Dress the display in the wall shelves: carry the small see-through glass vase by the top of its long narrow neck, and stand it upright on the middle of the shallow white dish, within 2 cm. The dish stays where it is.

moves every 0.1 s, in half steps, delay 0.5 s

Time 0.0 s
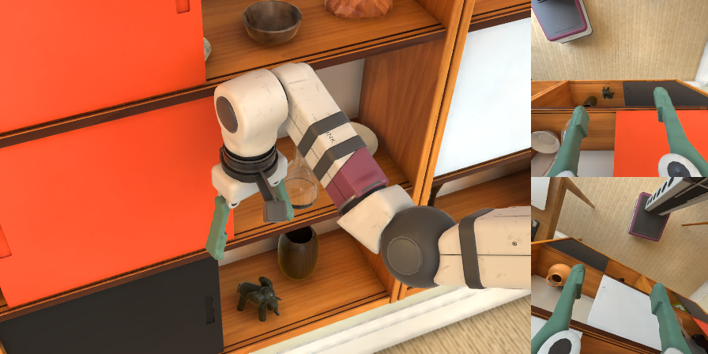C545 R672631456500600500420500440100e729564441 L499684407500600500420500440100e546647371

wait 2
L496506502502502504500
L489516505506502508500
L483526507508504514500
L478532510511508521500
L472538512514510527500
L469540513516512532500
L468538512518514538500
L469532513519518544500
L472524512519522549500
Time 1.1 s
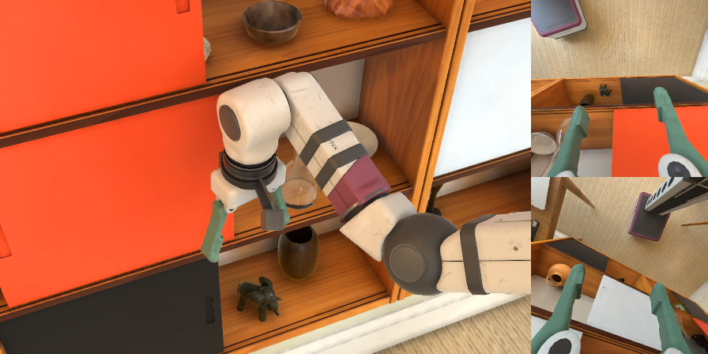C545 R672631456500600500420500440100e729564441 L497688408494600504419497441100e547650370

L480514509519526553500
L485502505516532558500
L488490497505540563500
L490480487491550571500
L496474480478554579500
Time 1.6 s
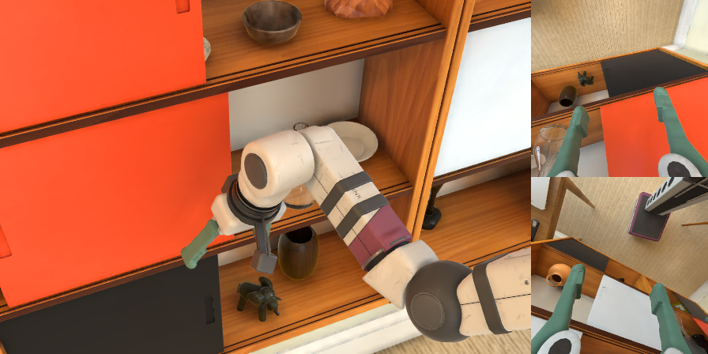C545 R672631456500600500420500440100e729564441 L489698412465591521416479450100e554662362

L504472474467554584500
L512472473456552584500
L516476471449548583500
L522480475448544581500
L529484481451540573500
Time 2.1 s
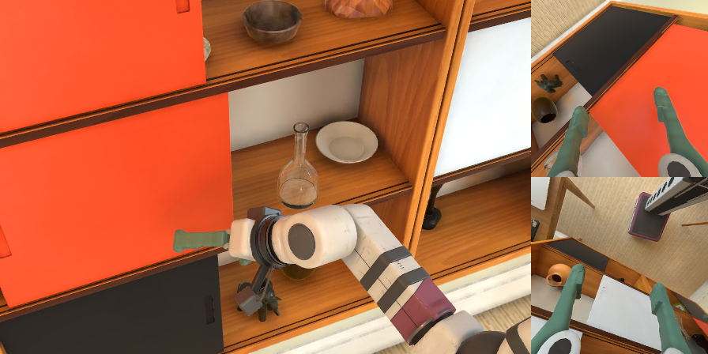C545 R672631456500600500420500440100e729564441 L484698412434559546427436477100e567674347

L535490485457536567500
L536492489463532560500
L535496491468528551500
L533498495474522540500
L527498497482516529500
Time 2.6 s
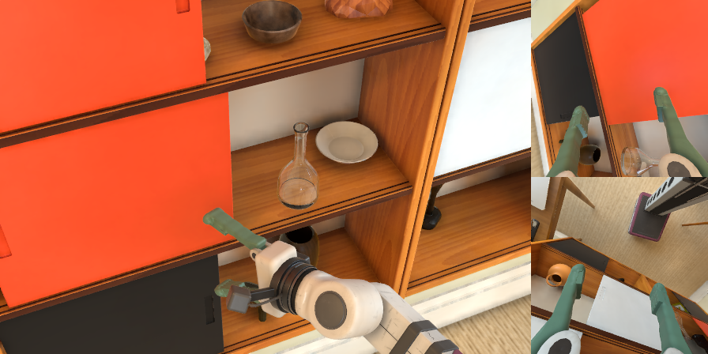C545 R672631456500600500420500440100e729564441 L488691405427526563497406535100e575677332

L518500497489512520500
L508500499496506511500
L502500499499502503500
hold
hold
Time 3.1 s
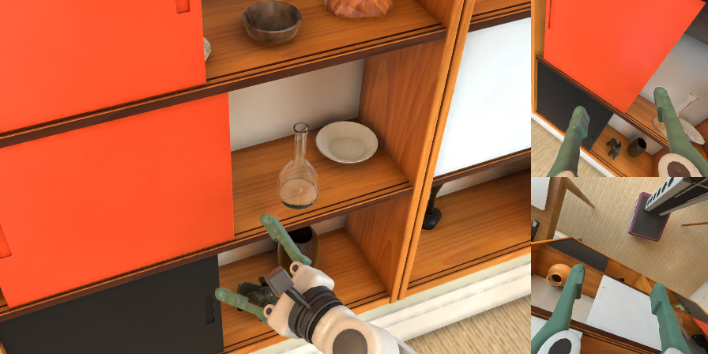C545 R672631456500600500420500440100e729564441 L498689402437514576554437556100e580677322

L504500509500504504460
L512498523498506510460
L520496537496510515460
L528494549493516520500
L534492559493520525460
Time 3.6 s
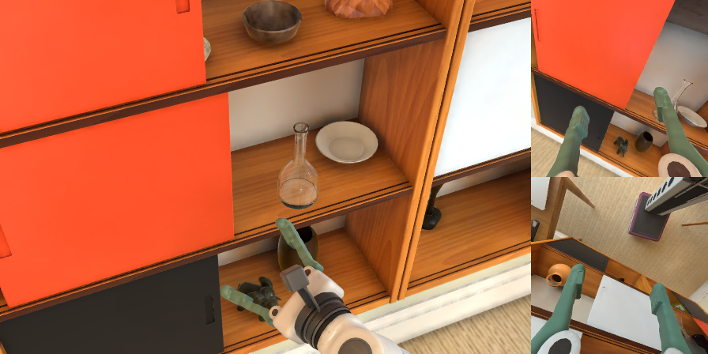C545 R672631456500600500420500440100e729564441 L500689401440512579563446556100e581677321

L538492564494520527460
L539490566493520529467
L540492568493522529500
L540492568492522527500
L538492564492522527500
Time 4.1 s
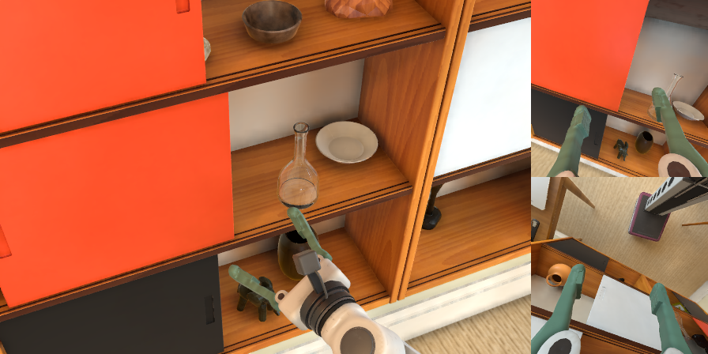C545 R672631456500600500420500440100e729564441 L504688409445508583573456552092e581678325

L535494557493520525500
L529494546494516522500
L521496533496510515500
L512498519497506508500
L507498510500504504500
